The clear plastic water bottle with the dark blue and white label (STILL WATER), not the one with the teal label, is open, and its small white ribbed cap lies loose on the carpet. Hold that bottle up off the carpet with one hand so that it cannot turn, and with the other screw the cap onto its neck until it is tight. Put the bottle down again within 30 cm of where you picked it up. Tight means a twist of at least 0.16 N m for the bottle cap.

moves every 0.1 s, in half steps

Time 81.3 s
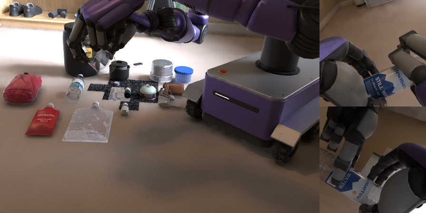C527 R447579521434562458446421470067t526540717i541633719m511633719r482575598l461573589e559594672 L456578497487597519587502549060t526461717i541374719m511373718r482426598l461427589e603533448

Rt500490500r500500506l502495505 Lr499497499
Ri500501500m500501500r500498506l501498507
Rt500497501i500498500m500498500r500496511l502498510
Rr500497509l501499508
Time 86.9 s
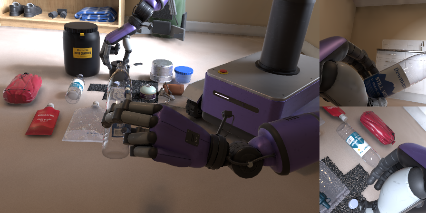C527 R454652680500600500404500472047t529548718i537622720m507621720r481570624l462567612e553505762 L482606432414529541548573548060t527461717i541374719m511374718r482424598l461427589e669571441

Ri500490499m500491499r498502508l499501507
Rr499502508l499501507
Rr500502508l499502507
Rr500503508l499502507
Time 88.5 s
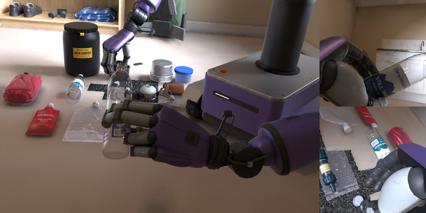C527 R454663680498600502425500434038t527550718i541614720m511615719r483571617l463568606e535499760 L482606432414529541548573548060t527461717i541374719m511374718r482424598l461427589e669571440

R502514502500484500500
hold
hold
hold
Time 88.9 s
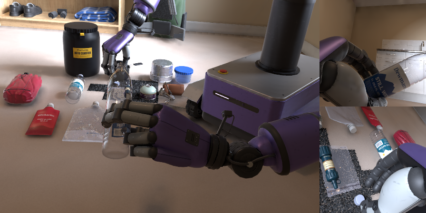C527 R454664680498600502428500431038t527550718i541614720m511615719r483570616l462568604e532499760 L482606432414529541548573548060t527461717i541374719m511374718r482424598l461427589e669571441

R500518498500500500500
R500534498
R498540500
R498532500
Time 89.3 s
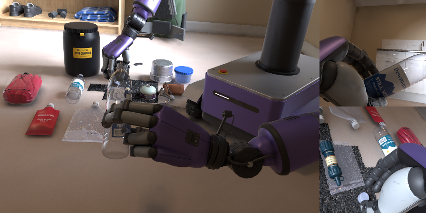C527 R454672679498600502428500431038t527550718i541614720m511615719r483570616l462568604e531504758 L482606432414529541548573548060t527461717i541374719m511374718r482424598l461427589e669571441

R500528498
R502526500
R502520500
R500516502
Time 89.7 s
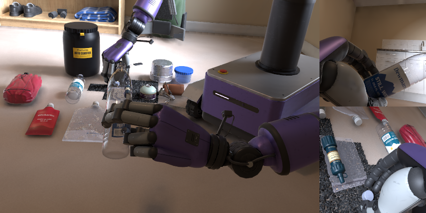C527 R454677679498600502428500431038t527549718i541613719m511615719r483570616l462568604e532510756 L482606432414529541548573548060t527461717i541374719m511374718r482424598l461427589e669571441

R500510502
R502508502
Ri501502501
Ri501503501
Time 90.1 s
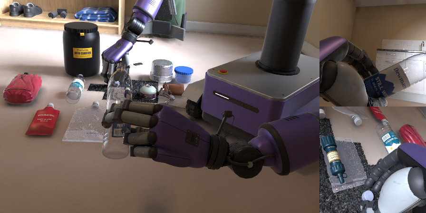C527 R454677679498600502428500431038t527549718i541612719m511615719r483570616l462568604e531510756 L482606432414529541548573548060t527461717i541374719m511374718r482424598l461427589e669571441

Rt499506500i501497501m500495500
Rt499507500i500496500
Ri500494500m500495500
Rt500509499i500493500m500495500
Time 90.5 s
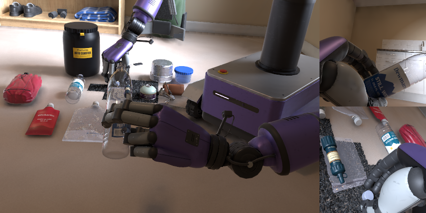C527 R454677679499600502428500431031t526551719i542607720m511609719r483570616l462568604e531510756 L482606432414529541548573548060t527461717i541374719m511374718r482424598l461427589e669571441

Rt500510499i500494500m500495500
Rt500509499i500494500m500494500
Rt500510499i500493500m500495500
Rt500511499i500493500m500494500
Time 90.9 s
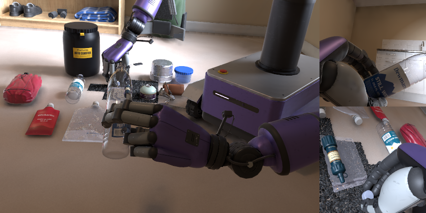C527 R454677679499600503428501431023t526552720i542601721m511603720r483570616l462568604e530509756 L482606432414529541548573548060t527461717i541374719m511374718r482424598l461427589e669571441

Rt500507498i500492499m500500499
Rt500514496i499495498m500497498r500500499l501500499
Rt502526492i497491496m500491496r500501495l501501496
Rt503537488i496486494m499485494r500500495l501501495
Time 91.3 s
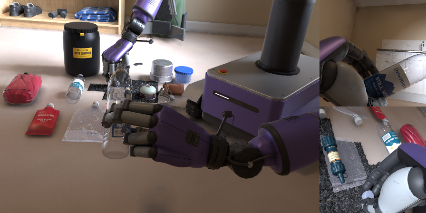C527 R454677679499600502428501431019t526555719i542599720m511602719r483571613l463569602e531510756 L482606432414529541548573548060t527461717i541374719m511374718r482424598l461427589e669571441

Rt504538487i496483493m499484493r500500495l501501496
Rr500500495l501501496
Ri497484494r500501495l501501496
Rr500501495l501501496
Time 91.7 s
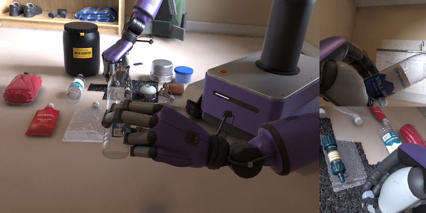C527 R454677679499600503428501431018t526556718i542598719m511602719r483571607l463570596e531510756 L482605432414529541548573548060t527461717i541374719m511374718r482424598l461427589e669571441

Rr499501495l500501496
R500502500
R500470496r499501495l500501496
R501434492
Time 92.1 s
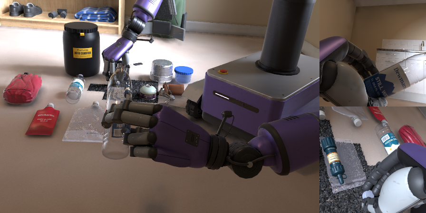C527 R454673679498600502428500431017t526556718i542598720m511602719r483571601l462572591e532508757 L482606432414529541548573548060t527461717i541374719m511374718r482424598l461427589e669571441

R501412484r500502497l500501497
R506416474498500500500
R507422462496500498500r500503498l500501499
R506422452496502496500
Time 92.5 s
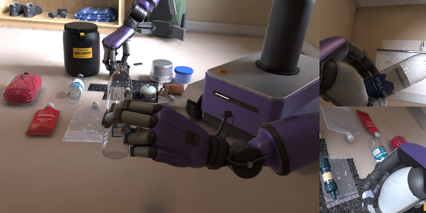C527 R455655673497600500427498432017t526556718i542598720m511602719r483574598l461573589e533495761 L482605432414529541548574548060t527461717i541374719m511374718r482424598l461427589e669571441

R507426438494502496500e454446495
R510430427490502495500e455462491
R510438419488502495500e461476491
R511444413488502495500e461490489
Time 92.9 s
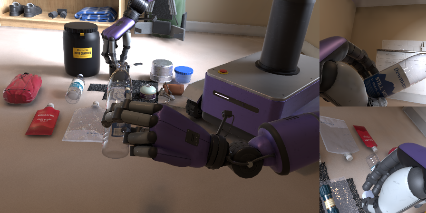C527 R456642659499600495425496434017t526556718i542598720m511602719r483574598l461573589e530487761 L482605432413529541547574548060t527461717i541374719m511374718r482424598l461427589e668571441

R513448409486504495500e469506490
R511450405484504497500e471518488 L500492500
R511454405482504497500e473524488
R513460407482504495500e471530486
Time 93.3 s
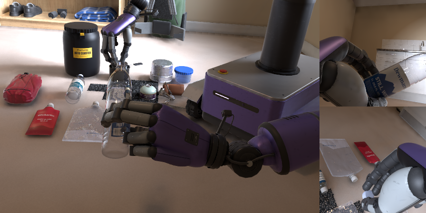C527 R459631636503599484422492438017t526556718i542598720m511602719r483574598l461573589e527490760 L482606432414530541548573548060t527461717i541374719m511374718r482424598l461427589e668571440

R513456405480504496500e479540486
R511454405480504496500
R513458407480506496500
R511456407480506496500
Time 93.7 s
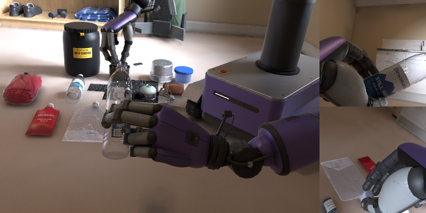C527 R462621614505596471419487443017t526556718i542598720m511602719r483574598l461573589e525498757 L482605432414529541548573548060t527461717i541374719m511374718r482424598l461427589e669571440

R513454405480504496500
R511456407480504496500e476562472
R511456409480506498500e480566470
R511456411480506498500e484572467
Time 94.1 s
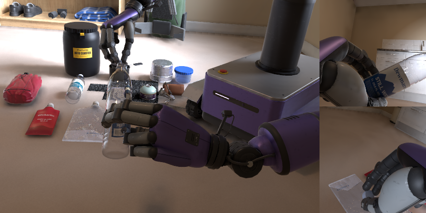C527 R464612593506592461416483448017t526556718i542598720m511602719r483574598l461573589e521510753 L482605432414529541548573548060t527461717i541374719m511374718r482424598l461427589e669571441

R513458411480504498500e479568464
R512460415480504496500e475566460
R512460415480504496500e483574459
R512458415480504498500e492582453
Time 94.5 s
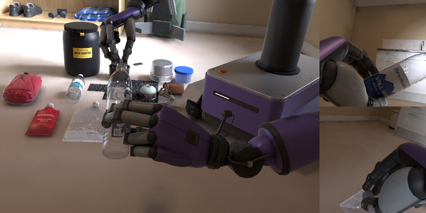C527 R466605576507587452414481453017t526556718i542598720m511602719r483574598l461573589e518524745 L482606432414529541548573548060t527461717i541374719m511374718r482424598l461427589e669571441

R510460415480506498500e496588448
R511458413480506496500e500594442
R513458411480504496500e503598434
R513456407480504496500e508600426
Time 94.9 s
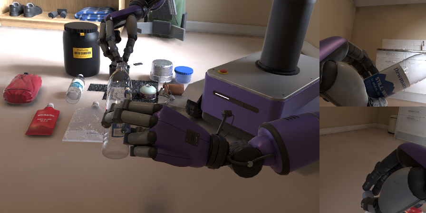C527 R469597556507581442411478459017t526556718i542598720m511602719r483574598l461573589e517542734 L482605432414530541548573548060t527461717i541374719m511374718r482424598l461427589e669571441

R513456405478506496500e512602419
R513456405478506498500
R515458407480506498500
R515456405480506496500
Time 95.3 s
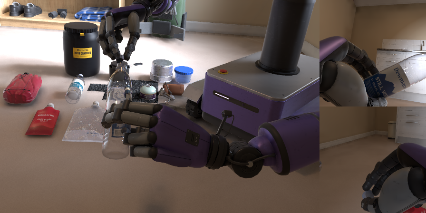C527 R472587532505572431409475467017t526556718i542598720m511602719r483574598l461573589e520563716 L482605432414529541548573548060t527461717i541374719m511374718r482424598l461427589e669571441

R513456403480504496500e520582395
R513460403480504496500e522576391
R513460405480506496500e529572388
R515460405480506496500e535568386
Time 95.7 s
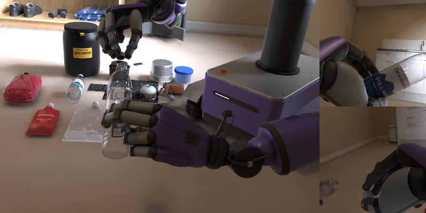C527 R474578510505563423407475474017t526556718i542598720m511602719r483574598l461573589e524579693 L482606432414530541548573548060t527461717i541374719m511374718r482424598l461427589e669571441

R513456403480506496500e539560383
R513458403480506496500e541552381
R512466421482506497500e535540402
R509484461e524522448
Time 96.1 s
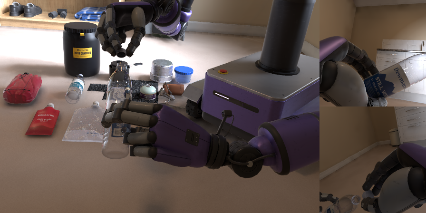C527 R476570491503554416405475480017t526556718i542598720m511602719r483574598l461573589e531590670 L482606432414529541548573548060t527461717i541374719m511374718r482424598l461427589e669571441

hold
Ri496483493r499501499
hold
hold
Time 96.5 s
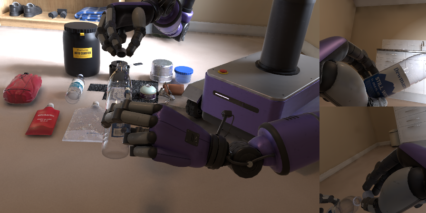C527 R476569491503554416405475480017t526556718i542598719m511602719r482575598l461573589e533590669 L482605432414529541548573548060t527461717i541374719m511374718r482424598l461427589e669571440

hold
hold
R502500502
hold
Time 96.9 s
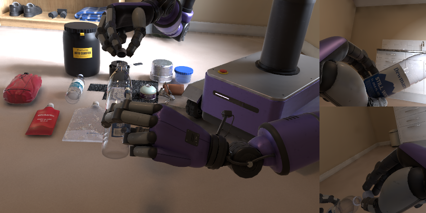C527 R476570492503553415405475481017t526556718i542598719m511602719r482575598l461573589e533590669 L482605432414529541548573548060t527461717i541374719m511374718r482424598l461427589e669571441

hold
hold
R502498500498484526500e474486528
R502498500498468550500
